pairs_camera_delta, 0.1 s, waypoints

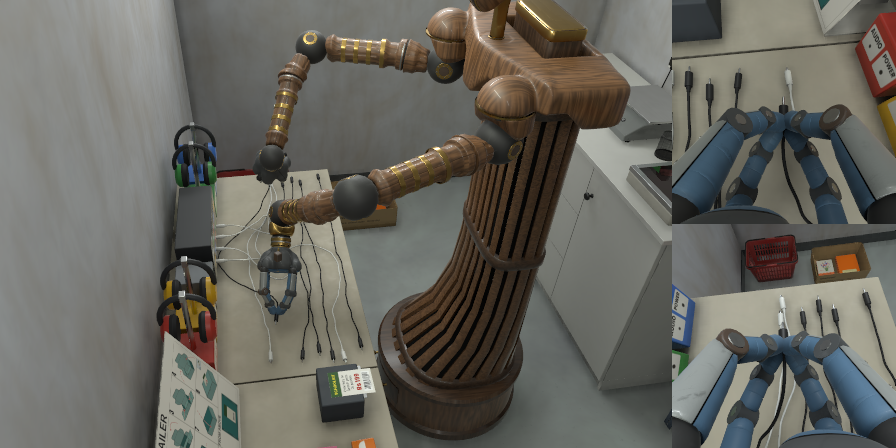R -233 -193 2189, -11 6 99, 70 72 3, 5, tips 0 -12 177, 9 0 177, 3 12 178, -12 -3 178. L -172 247 1748, -5 99 -15, -68 -14 -72, 5, tips 0 12 177, 9 0 176, 2 -13 177, -12 2 177. Base. Camera 1381, 1 -77 -63

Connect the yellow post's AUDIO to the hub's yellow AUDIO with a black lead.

R: position x=-20 y=-5 z=-17 rotation rx=+1.5 ry=-13.7 rz=-10.8 grip=-5 thumb thumb_x=+0 thumb_y=+7 thumb_z=-4 index index_x=-12 index_y=+0 index_z=-8 middle middle_x=-3 middle_y=-14 middle_z=-8 ring ring_x=+14 ring_y=+3 ring_z=-9 | L: position x=-20 y=-1 z=-7 rotation rx=-1.2 ry=+11.1 rz=+9.4 grip=-5 thumb thumb_x=+0 thumb_y=-5 thumb_z=-4 index index_x=-9 index_y=+0 index_z=-5 middle middle_x=-2 middle_y=+10 middle_z=-6 ring ring_x=+12 ring_y=-2 ring_z=-7 | base forward=+0 left=+0 turn_left=+0.0
